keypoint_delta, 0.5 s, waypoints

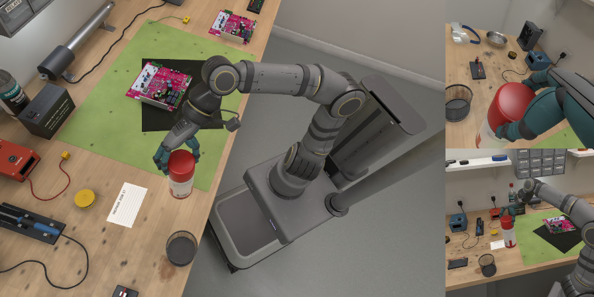R -10 550 261, 14 94 -30, -90 0 -43, 58, tips 13 5 105, 18 75 105, 4 76 105. Camera 822, 13 86 49, 99 -15 0

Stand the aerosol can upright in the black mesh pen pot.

R517505355485500489512500505t503539491i499474497m500486498
